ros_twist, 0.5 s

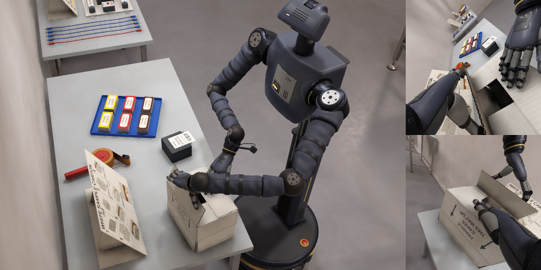R 416 81 166, 8 21 -97, 91 38 15, 30, tips 56 104 74, 27 144 97, 5 154 101, -18 145 96, -40 123 85. L 604 106 247, 8 -3 -100, 0 100 -3, 96, tips 14 36 107, 17 -132 105, 4 -131 108, -13 -130 104, -30 -124 85. Base. Camera 1073 1051 1648, -35 -61 -71, -88 47 2

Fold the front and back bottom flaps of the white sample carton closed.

right_twist: {linear: {x: 0.000, y: 0.000, z: 0.000}, angular: {x: 0.00, y: 0.00, z: 0.00}}
right_gripper: {position: 0.015}
right_thumb: {thumb_x: 0.000, thumb_y: 0.000, thumb_z: 0.000}
right_index: {index_x: 0.000, index_y: 0.000, index_z: 0.000}
right_middle: {middle_x: 0.000, middle_y: 0.000, middle_z: 0.000}
right_ring: {ring_x: 0.000, ring_y: -0.003, ring_z: 0.004}
right_little: {little_x: 0.000, little_y: 0.000, little_z: 0.000}
left_twist: {linear: {x: -0.066, y: 0.002, z: -0.091}, angular: {x: 0.00, y: 0.22, z: 0.00}}
left_gripper: {position: 0.096}
left_thumb: {thumb_x: 0.000, thumb_y: 0.000, thumb_z: 0.000}
left_index: {index_x: 0.005, index_y: 0.006, index_z: 0.006}
left_middle: {middle_x: 0.000, middle_y: 0.000, middle_z: 0.000}
left_ring: {ring_x: 0.000, ring_y: 0.000, ring_z: 0.000}
left_little: {little_x: 0.000, little_y: 0.000, little_z: 0.000}
cmd_vel: {linear: {x: 0.000, y: 0.000}, angular: {z: 0.000}}
